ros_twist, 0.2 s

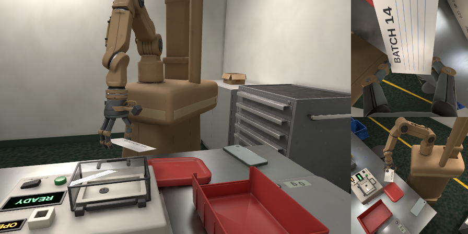R 373 126 73, 8 2 -100, 100 1 8, 61, tips 0 -43 122, 10 33 123, -10 33 123. Camera 784 589 308, -81 -52 -26, -54 84 0

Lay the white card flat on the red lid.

twist: {linear: {x: -0.014, y: 0.146, z: 0.000}, angular: {x: -0.16, y: -0.05, z: 0.88}}
gripper: {position: 0.046}
thumb: {thumb_x: 0.000, thumb_y: 0.000, thumb_z: 0.000}
index: {index_x: 0.000, index_y: 0.000, index_z: 0.000}
middle: {middle_x: 0.000, middle_y: 0.000, middle_z: 0.000}
